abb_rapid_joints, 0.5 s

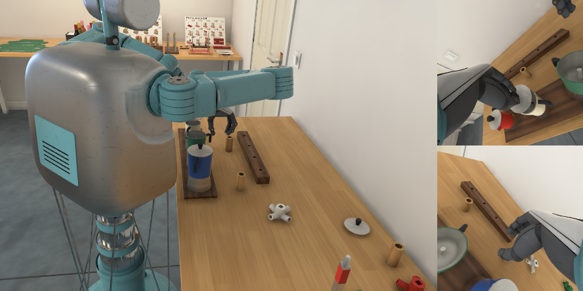R joints 100 31 -105 134 59 -106 136, 390 -147 997, 0 0 -100, 83 -56 0, 40, tips 15 19 124, 21 74 125, 4 75 125. L joints 104 35 -111 110 61 -45 52, 492 66 988, 0 0 -100, -79 62 0, 10, tips 16 -34 125, 21 -61 125, 4 -57 126. Torso joints 341. Base. Camera -526 -755 1532, 73 49 -48, 58 -81 5
T_ROB_R: MoveAbsJ [99.5,30.8,-104.6,133.6,58.6,-105.8,136.1], vmax, fine, tool0;
T_ROB_R: g_MoveTo 40.1;
T_ROB_R: Set_thumb [15.1,19.4,124.2];
T_ROB_R: Set_index [21.1,74.1,125.3];
T_ROB_R: Set_middle [4.1,74.8,125.2];
T_ROB_L: MoveAbsJ [103.5,34.9,-110.7,110.0,60.6,-45.3,52.0], vmax, fine, tool0;
T_ROB_L: g_MoveTo 10.1;
T_ROB_L: Set_thumb [16.2,-33.9,124.7];
T_ROB_L: Set_index [21.2,-61.1,125.3];
T_ROB_L: Set_middle [4.1,-56.9,125.8];
Set_torso [340.8];
Set_base [0.0,0.0,0.0];

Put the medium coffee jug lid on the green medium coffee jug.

T_ROB_R: MoveAbsJ [102.8,36.3,-110.2,135.8,56.2,-100.9,134.5], vmax, fine, tool0;
T_ROB_R: g_MoveTo 40.4;
T_ROB_R: Set_thumb [15.4,19.1,124.2];
T_ROB_R: Set_index [21.0,74.2,125.3];
T_ROB_R: Set_middle [4.0,75.4,125.2];
T_ROB_L: MoveAbsJ [103.4,34.8,-110.7,109.9,60.6,-45.2,52.0], vmax, fine, tool0;
T_ROB_L: g_MoveTo 0.0;
T_ROB_L: Set_thumb [16.2,-41.8,122.4];
T_ROB_L: Set_index [20.9,-56.7,124.1];
T_ROB_L: Set_middle [4.6,-52.7,124.1];
Set_torso [341.8];
Set_base [0.0,1.1,-0.1];
